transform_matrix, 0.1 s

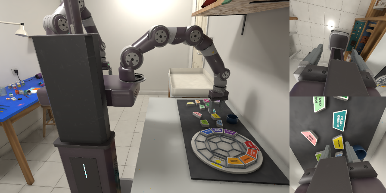R 187 -653 881, 0 1 -100, 21 -98 -1, 49. L 343 71 1023, 0 0 -100, 0 -100 0, 94. Base. Camera -718 -346 1342, 92 12 -38, 11 -99 -4
right matrix: 0.977 0.213 -0.001 0.187 0.213 -0.977 0.012 -0.653 0.002 -0.012 -1.000 0.881; gripper: 0.049
left matrix: 1.000 0.000 0.000 0.343 0.000 -1.000 0.000 0.071 0.000 0.000 -1.000 1.023; gripper: 0.094
base: 0.000 0.000 0.000

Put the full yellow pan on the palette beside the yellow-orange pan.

right matrix: 0.977 0.211 -0.001 0.186 0.211 -0.977 0.013 -0.652 0.002 -0.013 -1.000 0.881
